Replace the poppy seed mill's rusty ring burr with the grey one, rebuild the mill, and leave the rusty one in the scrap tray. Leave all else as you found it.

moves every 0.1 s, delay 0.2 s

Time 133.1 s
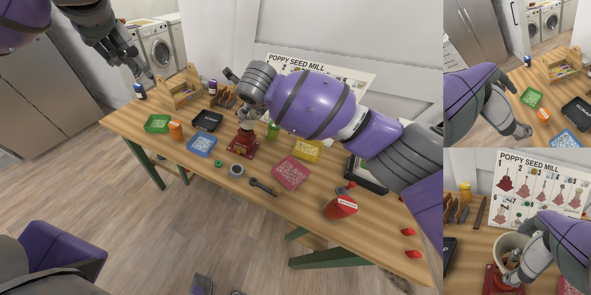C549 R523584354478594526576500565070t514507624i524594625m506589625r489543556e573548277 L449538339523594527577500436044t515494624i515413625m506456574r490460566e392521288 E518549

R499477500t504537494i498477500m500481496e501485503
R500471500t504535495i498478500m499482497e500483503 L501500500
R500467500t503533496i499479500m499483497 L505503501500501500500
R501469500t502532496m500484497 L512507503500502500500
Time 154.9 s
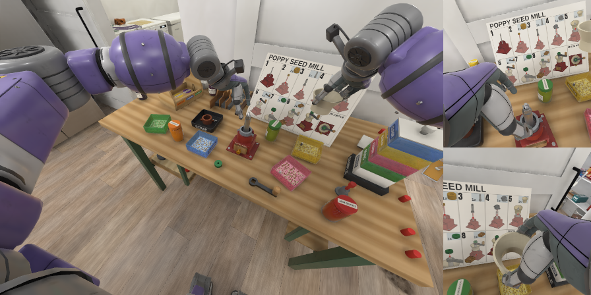C549 R580564349486594531591500542070t515505624i523593625m506589625r489543556e600537259 L517575354534593486461500408044t515494624i515413625m506456573r490459565e420532310 E518549

R499500500 L466481492499481501500
R494500501500499500500 L470483492500481501500
R486500501500498500500 L471485492500481501500e487490490
R473499502500497500500 L472486493499482501500e489490491
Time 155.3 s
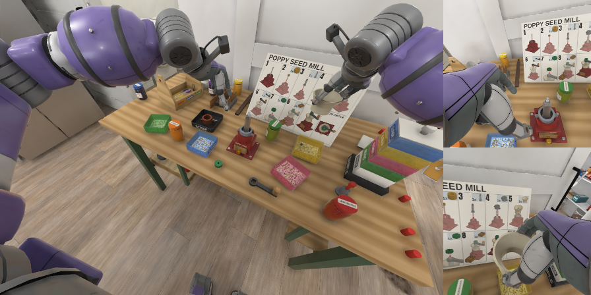C549 R580564349486594532591499542070t515505624i523593625m506589625r489543556e600537259 L502565350537593495487500401044t515494624i515413625m506457574r490460566e409528304 E518549

R462498502500496500500 L472487493499482501500e491492492
R453498503501494500500 L473486493500482501500
R449499503501493500500 L473487493500482501500
R447498503500491501500 L473486493499481501500
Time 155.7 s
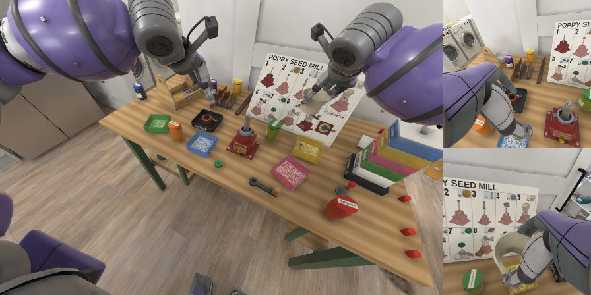C549 R569564350485594531589500545070t515505624i523593625m506589625r489543556e596537263 L489558348536593505515500401044t515494624i515413625m506457574r490460566e403524300 E518549

R446498503500490501500e477498517 L472487493499481501500
R447499504501491500500e475497517 L470485493500481501500
R449500504501492500500e473498517 L468484492500482501500
R453501503500493501500e473500515 L465483491499482501500
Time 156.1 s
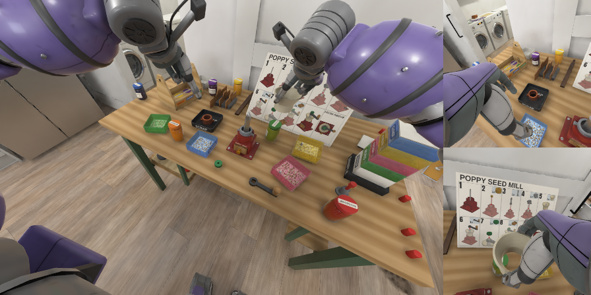C549 R547563351480593530583500556070t515505624i523593625m506589625r489543556e587538271 L477552345533593515542500409044t515494624i515413625m506457574r490460566e400522297 E518549

R459503503500495501500e475500512 L462481490499482501500
R473506502 L462480491500483501500
R486508501501499500500 L464481491500486501500
R496506500 L473485493499490501500
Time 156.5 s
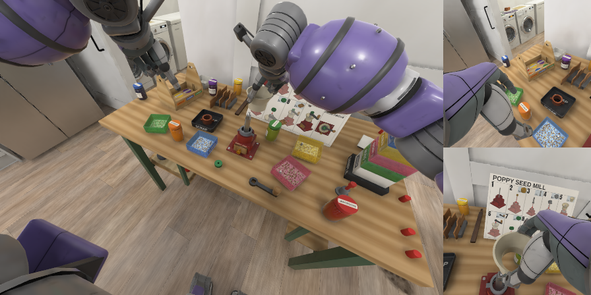C549 R525564353477593528576500565070t515505624i523593625m506589625r489543556e574538278 L460544341526594524567500426044t515494624i515413625m506457574r490460566e394520291 E518549

R500502500500499500500 L484490496499494501500
Rt501529498i500482501 L493495499500497501500
hold
R500499500
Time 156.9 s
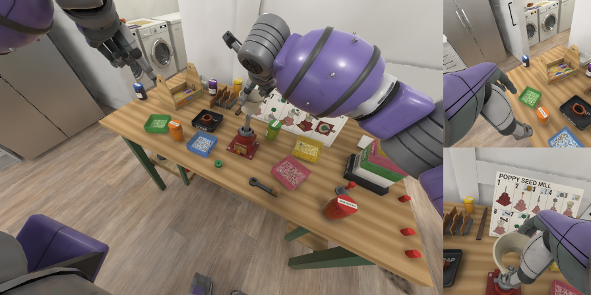C549 R523566354477593528576499565070t515505624i523593625m506589625r489543556e573539278 L450539339522594526576500435044t515494624i515413625m506457574r490460566e392519288 E518549

L500500500
R500500500
R499505500501500500500
R499510499
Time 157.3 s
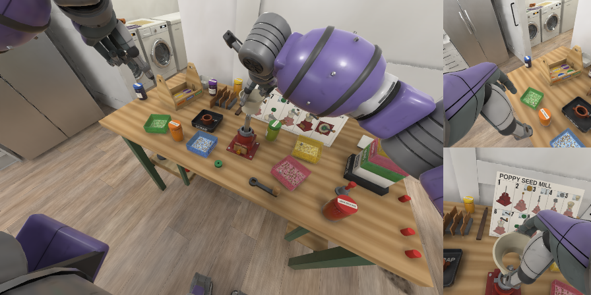C549 R523566354477593528576499565071t513505624i524593625m506589625r489543556e573539278 L449538339521594527577501436044t515494624i515413625m506457574r490460566e392519288 E518549

R499518497503500499500t504530497i498481500
R498525496505500498500
R498531496506500497500
R497531496506500497500e502516497
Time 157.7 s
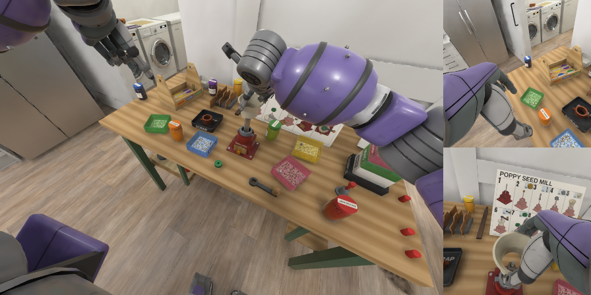C549 R522572353478592531576496565071t514505624i524593625m506589625r489543556e574542278 L449538339521594527577501436044t515494624i515413625m506457574r490460566e392519288 E518549

R498528497505500497500e501513497
R499524498504500498500e500512497
R499517498503500499500
R500514499
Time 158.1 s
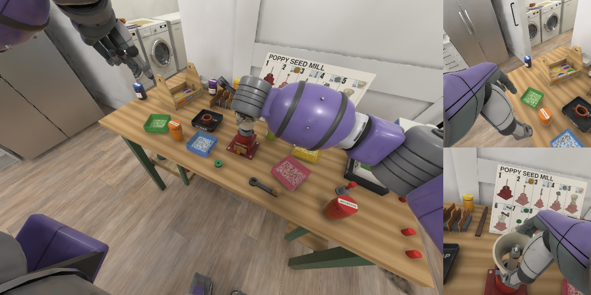C549 R522584352482590538575488565070t515506624i524593625m506589625r489543556e575549276 L449538339521594527577501436044t515494624i515413625m506457574r490460566e392519288 E518549

R501508501
R502504503498500501500
R503502505495500502500
R503501506493500503500
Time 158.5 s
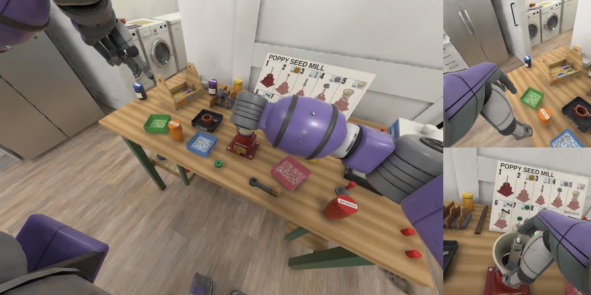C549 R522589352482590540575486564070t515506624i524593625m506589625r489543556e575552275 L449538339521594527577501436044t515494624i515413625m506457574r490460566e392519288 E518549

R503501505492500504500
R502503504492500505500
R501505502
R500507499
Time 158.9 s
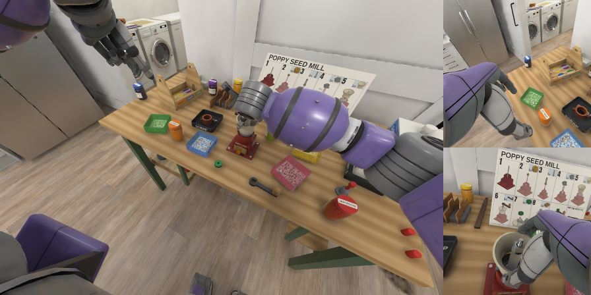C549 R523590354478593530576497565070t515505624i524593625m506589625r489543556e574551276 L449538339521594527577501436044t515494624i515413625m506457574r490460566e392519288 E518549

R499505499
hold
hold
hold
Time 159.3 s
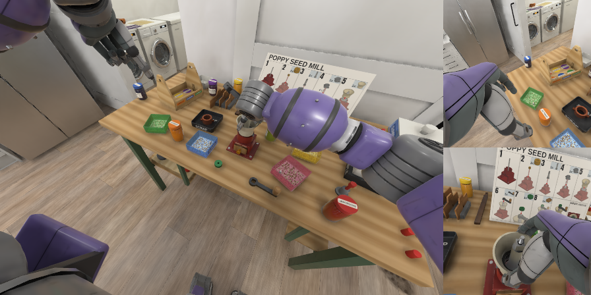C549 R523592354476593528576500565070t515505624i524593625m506589625r489543556e573552275 L449538339521594527577501436044t515494624i515413625m506457574r490460566e392519288 E518549

R500501499t504544492i498474500m500479497
R500502499499500500500t504549489i498471499m500476495
R500504500t504549488i498470498
R500506500t504549488
R500508500i498469499m499475495
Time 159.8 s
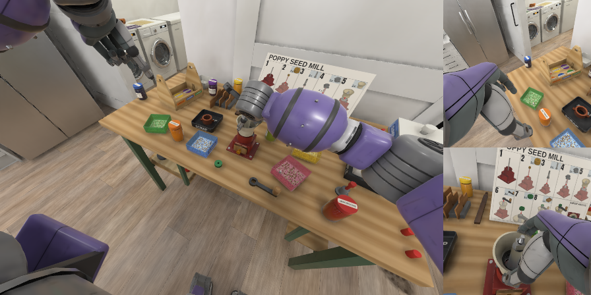C549 R523593354476593528576500565069t515507624i524593625m506589625r489543556e574553275 L449538339521594527577501436044t515494624i515413625m506457574r490460566e392519288 E518549

R500510500t505546489
R500511499
R500513499e500503500
R500515500i497468498e500503500
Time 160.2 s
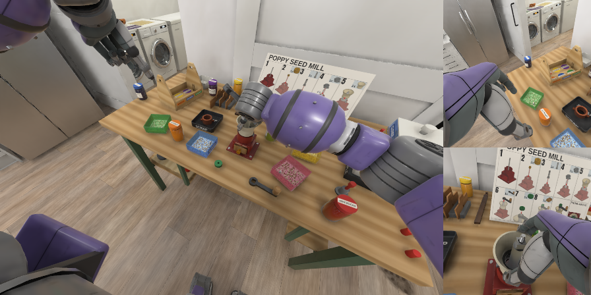C549 R523593354476593528576499565067t515509624i524593625m507589625r489543556e573553276 L449538339521594527577501436044t515494624i515413625m506457574r490460566e392519288 E518549

R500517501t504547488i497472499m499477496
R501519501
R501521500
R501524501
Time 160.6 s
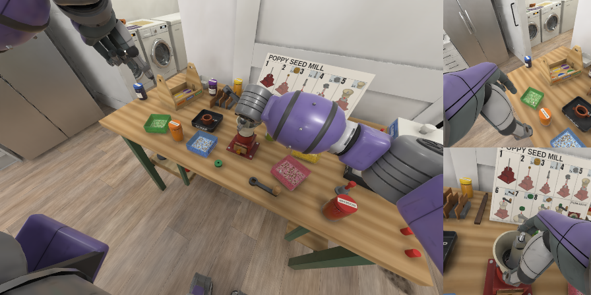C549 R523594354476592530576499565066t516509624i525593625m506588625r489543556e574553276 L449538339521594527577501436044t515494624i515413625m506457574r490460566e392519289 E518549

R501526501
R500501502498500500500
hold
hold
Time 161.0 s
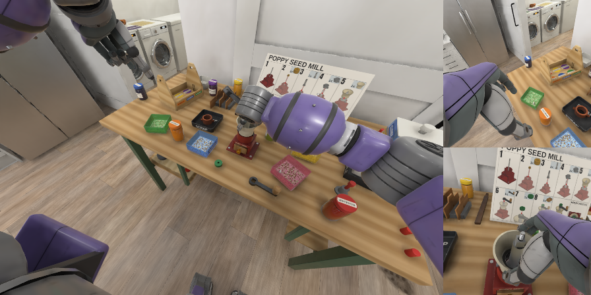C549 R523594354476593529575499566066t516510624i525593625m506589625r489543556e574553276 L449538339521594527577501436044t515494624i515413625m506457574r490460566e392519288 E518549

L500499499
hold
R501502502499500501500
R501502501498500501500
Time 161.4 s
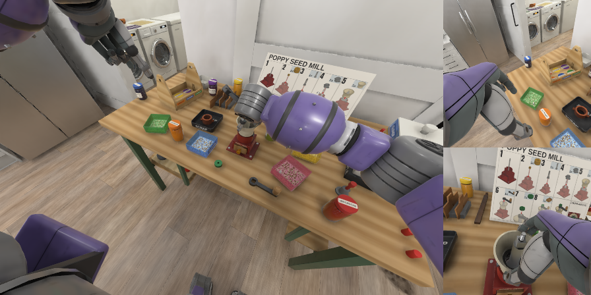C549 R522593354477593529576499565066t514510624i524593625m506588625r489543556e573553276 L449538339522594527577501436044t515494624i515413625m506457574r490460566e392519288 E518549

R501501501
R501500501498500501500
Rt506546489i498473500m500478496
hold
hold
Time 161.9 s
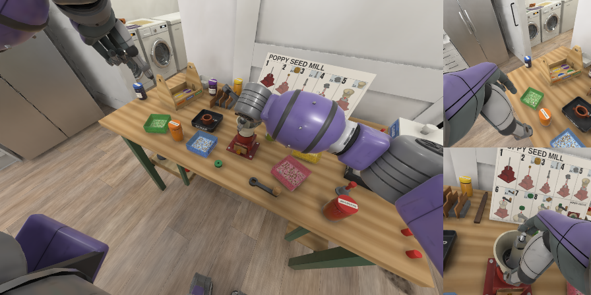C549 R522593353477593528576499565067t514510624i525593625m506589625r489543556e573553276 L449538339522594527577501436044t515494624i515413625m506457574r490460566e392519288 E518549

R500500500500500500500
hold
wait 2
R500500500500500500500
hold
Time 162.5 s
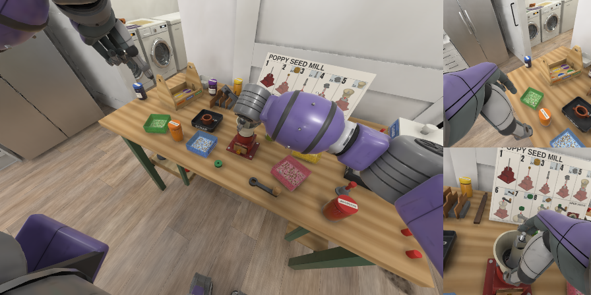C549 R522593353477593529576498565067t515510624i525594625m506589625r489543556e573553275 L449538339521594527577501436044t515494624i515413625m506457574r490460566e391519288 E518549

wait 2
Rt505535494i498479501m499483497
R501500501499500501500t502512500i499493501m500494500
R501500501498500502500t500499500i500500501m500501500
R501500501498500502500i500501500
